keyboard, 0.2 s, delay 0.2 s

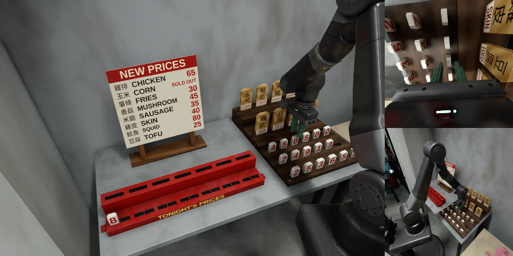R 376 631 770, 0 100 0, -33 0 94, 28. Base. Camera 685, -3 61 79, 100 5 0

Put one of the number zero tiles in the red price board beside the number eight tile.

> f16
